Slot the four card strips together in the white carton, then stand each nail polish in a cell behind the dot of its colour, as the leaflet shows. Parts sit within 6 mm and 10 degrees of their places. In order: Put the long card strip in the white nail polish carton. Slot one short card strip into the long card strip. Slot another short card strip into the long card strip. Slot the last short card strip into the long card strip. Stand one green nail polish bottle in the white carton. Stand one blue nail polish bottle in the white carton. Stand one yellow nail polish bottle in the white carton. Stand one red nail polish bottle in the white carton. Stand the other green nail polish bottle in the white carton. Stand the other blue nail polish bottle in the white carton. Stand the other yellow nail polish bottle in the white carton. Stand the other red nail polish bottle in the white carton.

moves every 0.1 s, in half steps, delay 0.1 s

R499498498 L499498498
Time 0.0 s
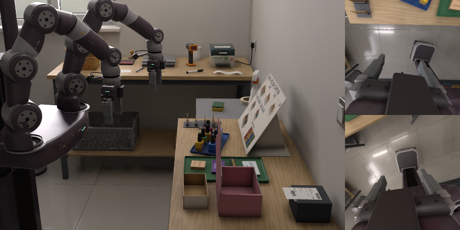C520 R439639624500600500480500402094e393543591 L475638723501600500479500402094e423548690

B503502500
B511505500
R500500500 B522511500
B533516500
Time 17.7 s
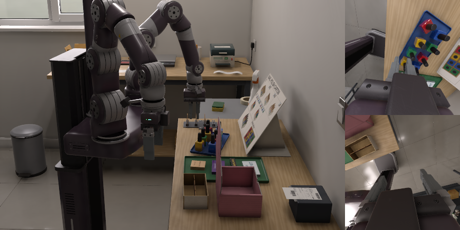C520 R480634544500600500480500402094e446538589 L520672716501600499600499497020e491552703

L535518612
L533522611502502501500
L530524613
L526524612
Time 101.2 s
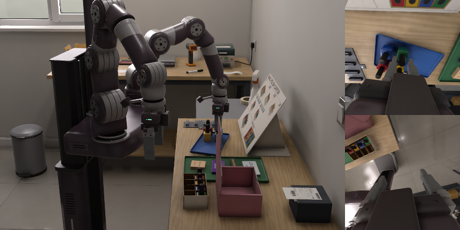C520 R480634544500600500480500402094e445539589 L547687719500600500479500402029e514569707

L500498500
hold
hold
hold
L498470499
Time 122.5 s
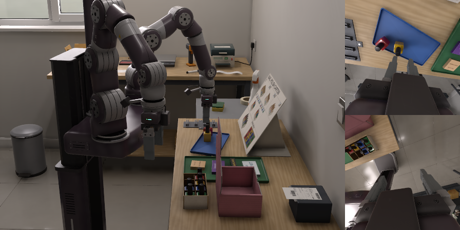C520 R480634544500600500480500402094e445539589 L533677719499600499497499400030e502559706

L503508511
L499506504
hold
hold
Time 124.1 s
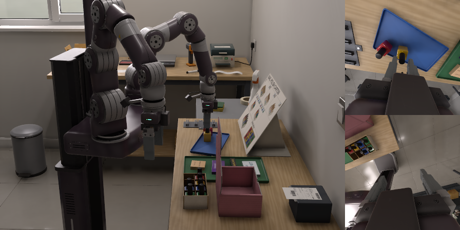C520 R480634544500600500480500402094e445539589 L534686722500600500498500400030e507565709

hold
hold
L498498499500500500470
hold
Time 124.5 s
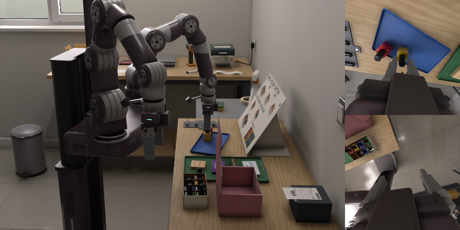C520 R480634544500600500480500402094e445539589 L534687722500600500498500400027e508566710

hold
hold
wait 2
L498472499
L498442499
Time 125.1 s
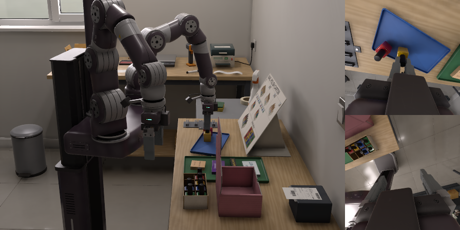C520 R480634544500600500480500402094e445539589 L534687722500600500498500400015e508566710

L499414498
L495402488
L490410464
L485430435
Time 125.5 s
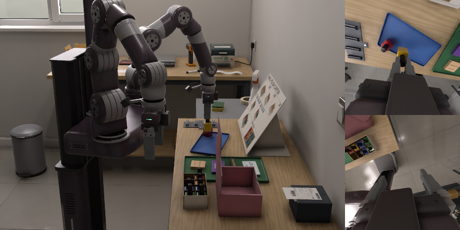C520 R480634544500600500480500402094e445539589 L534672721501600500498500400015e499556705

L480460411
L477486398
L475498393
L475500391498498499500
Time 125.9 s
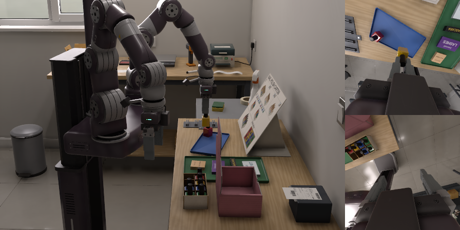C520 R480634544500600500480500402094e445539589 L530662704500600501498501400015e490548694

L475500393
L475500391498500501500
L475498391498500501500
L475498391
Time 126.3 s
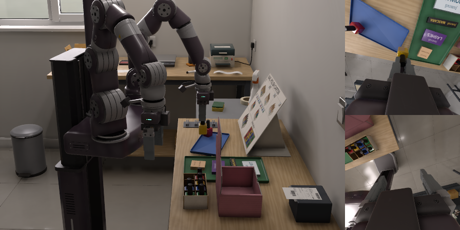C520 R480634544500600500480500402094e445539589 L525662681501600501498501400015e487547685

L475498393
L476500393
L477500391
L475500391
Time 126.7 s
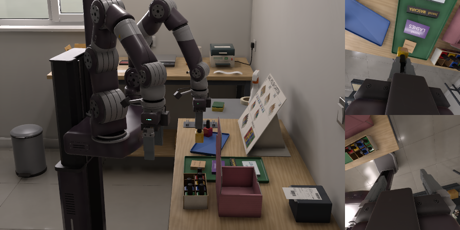C520 R480634544500600500480500402094e445539589 L520662658501600501499501400015e485547675

L475500391
L476498393
L477498391
L477500391498498499500
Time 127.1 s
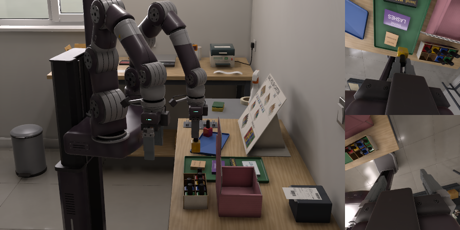C520 R480635544500600500480500402094e445539589 L515662635500600501499501400015e485550664

L476500393
L477500398
L480508411498500501500
L483518429
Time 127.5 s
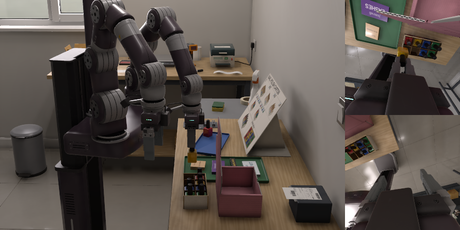C520 R480635543500600500480500402094e445539589 L510662610501600501499501400015e484556649

L489532451
L494540471
L496536486
L497524495
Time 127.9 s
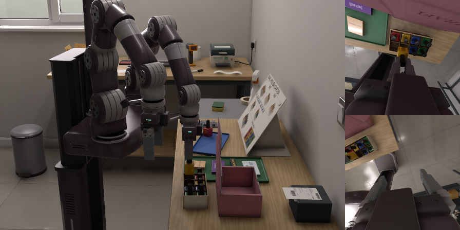C520 R480635543500600500480500402094e445539589 L508669601500600501499501400015e485560643

L500514500
L499508502
hold
hold
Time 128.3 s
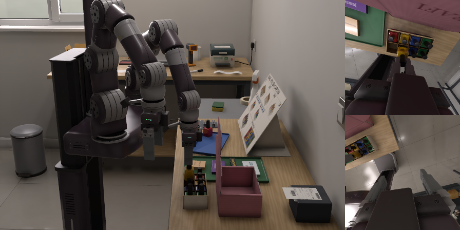C520 R480635543500600500480500402094e445539589 L508673600500600500499500400015e486563641

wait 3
L499498504
L500498506
hold
hold
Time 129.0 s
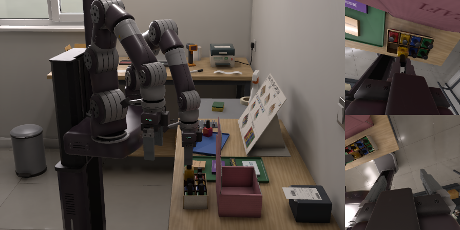C520 R480635543500600500480500402094e445539589 L508673601500600500499500400015e486563641

hold
L498506501
L498518501
L498530501498500499500
L499536502
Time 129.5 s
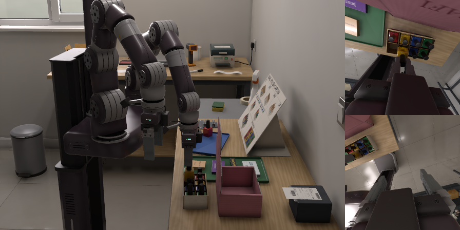C520 R480635543500600500480500402094e445539589 L508675601500600500499500400015e486564640

L499542504496500499500
L499544502494500498500
L499538502
L499524502
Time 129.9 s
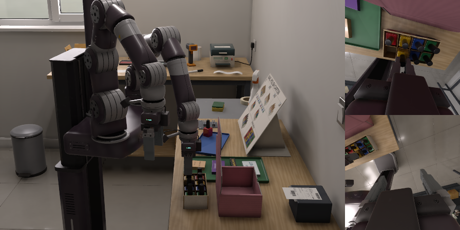C520 R480635543500600500480500402094e445539589 L508684601501600498499498400015e488569637

L499510502
hold
hold
L499498502500500500514
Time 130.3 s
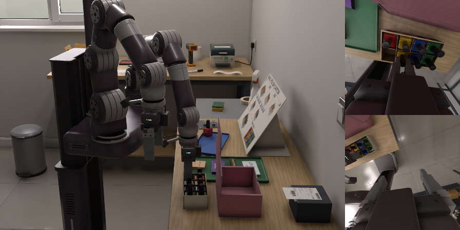C520 R480635543500600500480500402094e445539589 L508687601501600497499497400015e489571636

hold
hold
hold
L499494502
L499472504
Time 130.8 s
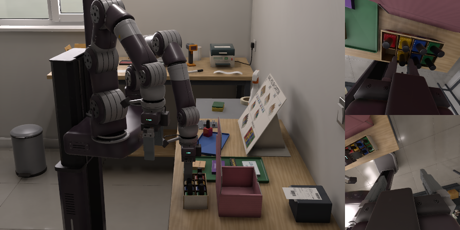C520 R480635543500600500480500402094e445539589 L508687601501600498499498400029e489571636

L499448510500502500500
L506446543500508500500
L514458581500512500500
L518476605502516501500
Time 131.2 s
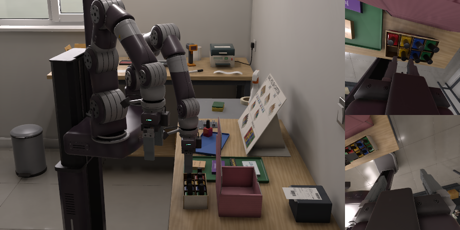C520 R480635543500600500480500402094e445539589 L509679604501600497497497400029e488565641

L520492612502518501500
L519500614502518501500
L519500614502516501500
L519500614502516501500
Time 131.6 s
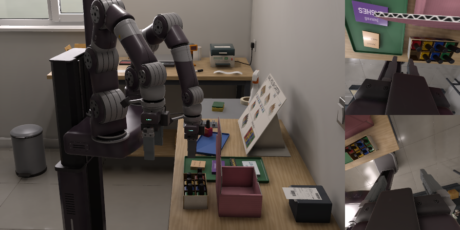C520 R480635544500600500480500402094e445539589 L513676626500600497485497401029e490558654

L519500614502518501500
L521500614502518499500
L521500614504518499500
L521500614502518499500
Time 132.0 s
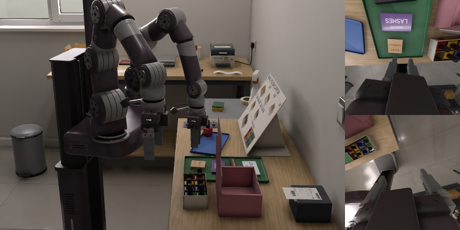C520 R480635544500600500480500402094e445539589 L518676653500600497471497404029e494555670

L519500614502516499500
L520500612504516499500
L520500612504518499500
L522500612502518499500
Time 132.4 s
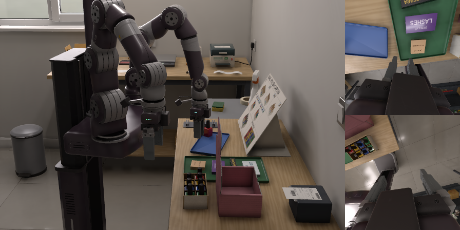C520 R480634544500600500480500402094e445539589 L522676673500600497461498408029e496554680

L521500614502516501500
L521500614504516501500
L522500612504518499500
L524500613504518499500
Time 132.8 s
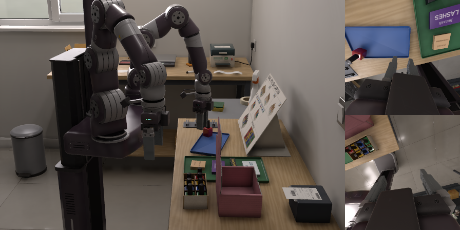C520 R480634544500600500480500402094e445539589 L527676697499600498450498414029e498555694

L522500612504518499500
L522500610502516499500
L520502604502516499500
L516504588504514499500
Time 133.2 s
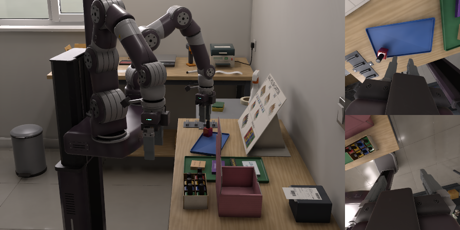C520 R480634544500600500480500402094e445539589 L532676720500600498439499421029e500558706

L512508568504510501500
L508510546502506501500
L503512526
L501510511
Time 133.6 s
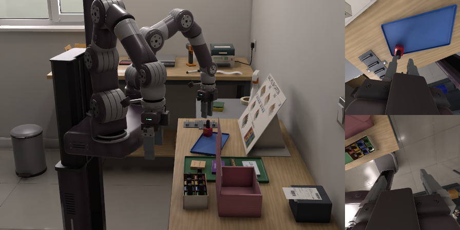C520 R480634544500600500480500402094e445539589 L535678735500600499433499426029e502562715

L501506504
hold
hold
hold
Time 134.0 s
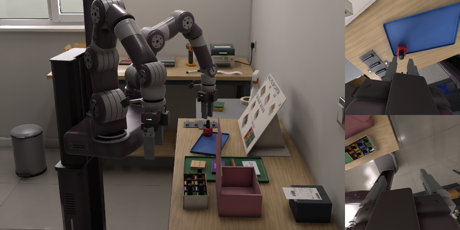C520 R480634544500600500480500402094e445539589 L535679737500600500433500426029e503564716

hold
hold
L499498496
hold
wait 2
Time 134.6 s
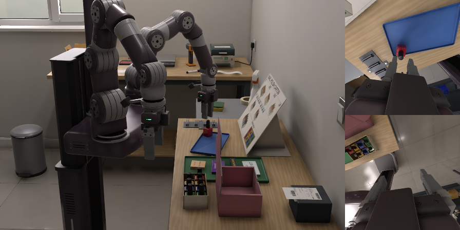C520 R480634544500600500480500402094e445539589 L535679736500600500433500426029e503564716

L501522502501498498500
L503544503501496498500
L503542503
L501524502
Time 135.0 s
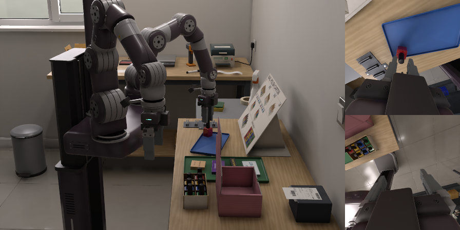C520 R480634544500600500480500402094e445539589 L536685737500600500434500425029e505567717

L498510499
hold
hold
L498498499502500501470
